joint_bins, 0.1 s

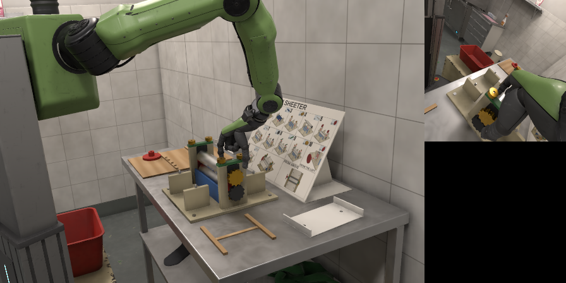R joints -54 124 103 38 51, 379 -303 169, -2 6 -100, 5 100 6, 50, tips 15 4 125, 14 95 125, 6 44 74, -10 40 66. Torso joints 825. Base. Camera -406 -982 533, 69 67 -28, 68 -73 -6

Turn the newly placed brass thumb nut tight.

128 129 127 128 129 119 128 128 128 128 127 128 128 128 128 128 128 128 129 128 128 128
